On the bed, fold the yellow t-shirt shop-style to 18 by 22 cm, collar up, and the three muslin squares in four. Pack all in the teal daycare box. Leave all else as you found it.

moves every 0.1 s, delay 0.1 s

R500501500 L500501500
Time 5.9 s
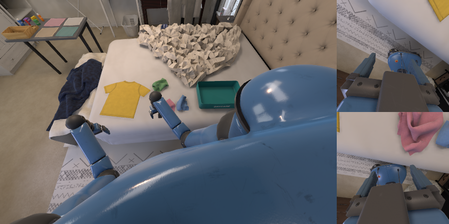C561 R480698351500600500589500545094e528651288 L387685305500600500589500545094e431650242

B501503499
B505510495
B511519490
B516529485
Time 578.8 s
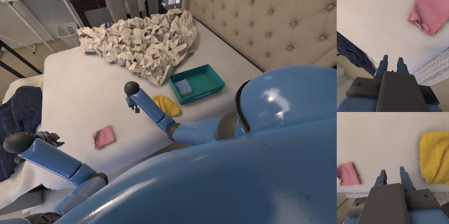C561 R442670350483598511587509549039e510643296 L345660289471593523567537435028e420648238

R463510471498498501500
R463511472498499501500
R465512473498499500500
R466511473498498500500
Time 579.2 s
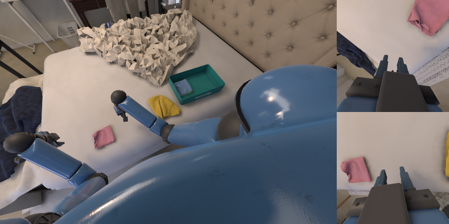C561 R423675336483598508585511551039e500640293 L345660289471593523567537435028e420648238

R467512474498499500500
R469513476498499500500
R469514476498499499500
R469515476498499498500
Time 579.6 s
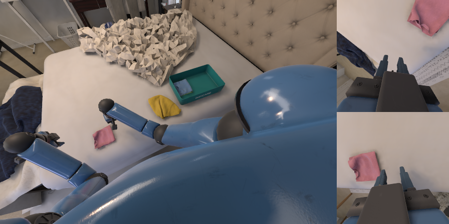C561 R411680326483598505585512552039e494637291 L345660289471593523567537435028e420648238

R471516478498499498500
R474517480498499499500
R479518484
R485518488499500500500
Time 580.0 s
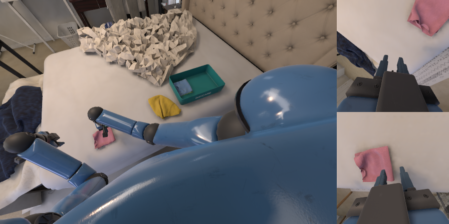C561 R398687317486599502584511553039e483629290 L346660289471593523567537435028e420648238

R490518492
R493516495500500500500
R496512497
R498508499
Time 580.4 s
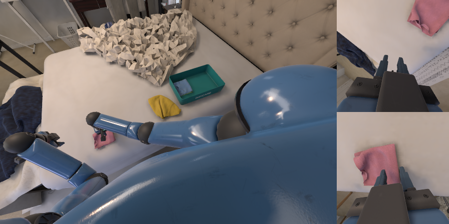C561 R394694314487599502584510553039e477624289 L346660289471593523567537435028e420648238

R499505500
hold
hold
hold
R500505500
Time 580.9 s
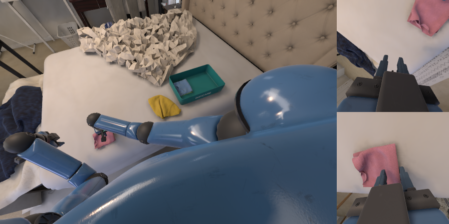C561 R394695314487599502584511552039e477623289 L345660289471593523567537435028e420648238

R499509500
R499511500
R499511499
hold
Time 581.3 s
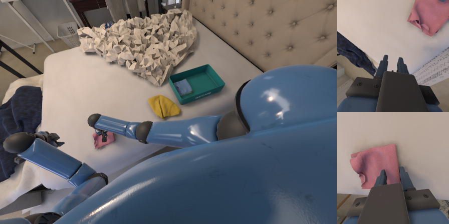C561 R394698314487599502584511552039e476622290 L345660289471593523567537435028e420648238

R499502500
hold
hold
R499503500
R499504500
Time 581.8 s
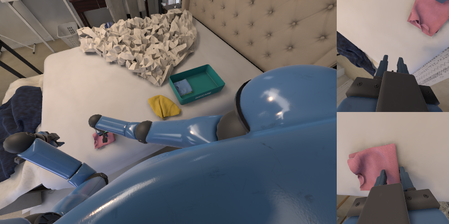C561 R394700313487599502584511552039e475621290 L345660289471593523567537435028e420648238

R499504500
hold
R499503501
R499504501
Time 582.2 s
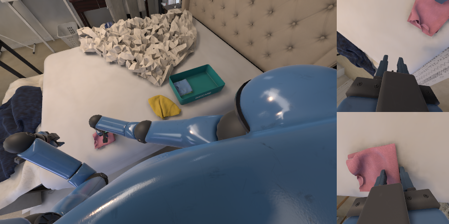C561 R394701313487599502584511552039e475621290 L346660289471593523567537435028e420648238

R499504500
R499504500
R499504500
hold
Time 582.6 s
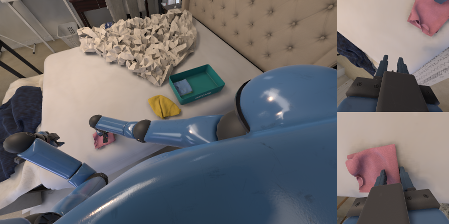C561 R393701314487599502584510552039e474619290 L345660290471593524567537435028e419648238

hold
R499505500
hold
R499505500500500501496
hold
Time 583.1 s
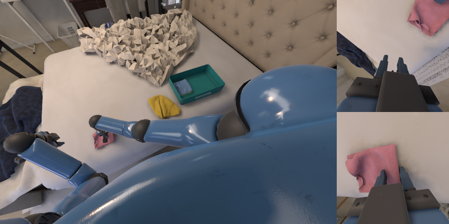C561 R393701314487599502585510552039e473619291 L345660290471593524567537435028e419648238

R498506499500500500492
R498505499
hold
R498505499499500501497
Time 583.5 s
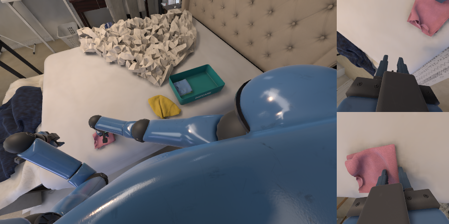C561 R393702314487599502585510553031e472618290 L345660290471593524567537435028e419648238

hold
hold
R498505499500500501496
R497505499
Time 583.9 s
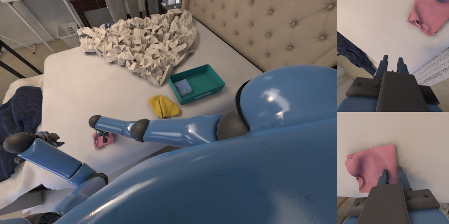C561 R393702314487599502585510552029e472618291 L345660290471593524567537435028e419648238

hold
R497505499
R497505499500500501494
hold
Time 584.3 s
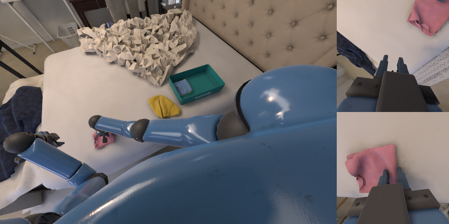C561 R393702314488599502585510552026e472618291 L345660290471593524567537435028e419648238

R497505499
hold
R497504499499500501495
hold
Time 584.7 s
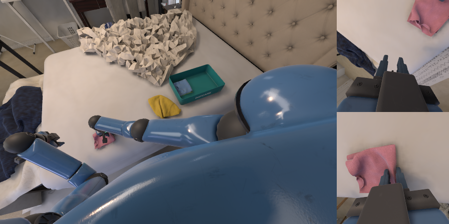C561 R393702314488599502585509553020e471617291 L345660290471593524567537435028e419648238

R497504499500500501500
hold
R497505499500500501495
R497504499
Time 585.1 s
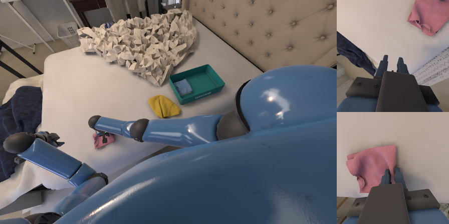C561 R393702313487599502585510553016e472617290 L345660290471593523567537435028e419648238

R497504499
hold
R498505499500500501496
hold
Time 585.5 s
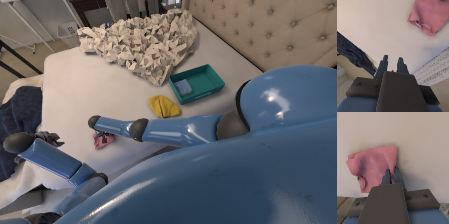C561 R392702313487599502584510553013e471616290 L345660290471593523567537435028e419648238

hold
hold
R498505499500500500495
hold
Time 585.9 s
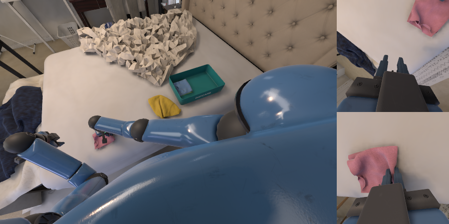C561 R392702313486599502584511553007e471617290 L345660290471593524567537435028e419648238

hold
R500506498
hold
R501506498500500499490
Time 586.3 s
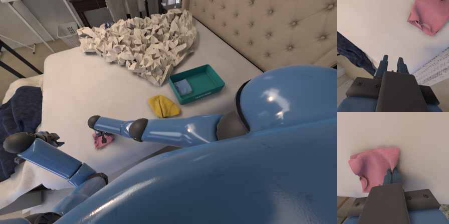C561 R391701313486599502584511553005e471616290 L345660289471593523567537435028e419648238

R501506498
hold
R501506499
hold
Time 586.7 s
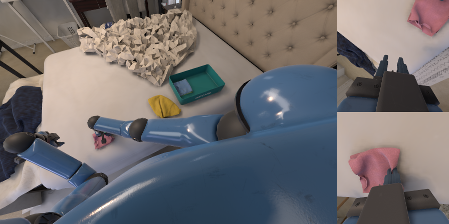C561 R391702313486599502584511553003e471616290 L345660289471593523567537435028e419648238

hold
hold
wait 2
R502505499
R501503499
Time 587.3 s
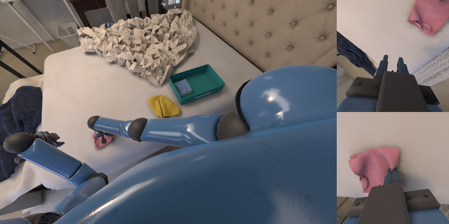C561 R391702313486599502584511553003e470615290 L345660290471593523567537435028e419648238

R501501499
R500498499
R499495499
R497492499
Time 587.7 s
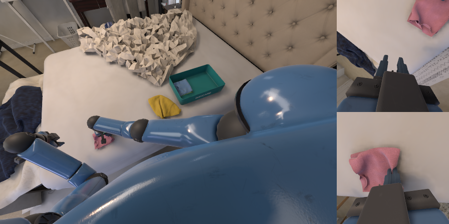C561 R391700312487599502584510553003e472617290 L346660289471593523567537435028e420648238

R496489499
R496487499
R496486498
R497486498
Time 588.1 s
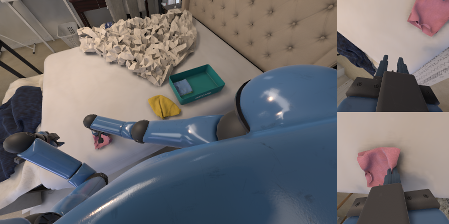C561 R390695312487599502584510553003e472618289 L346660289471593523567537435028e420648238

R497488499
R497492499
hold
R499500500
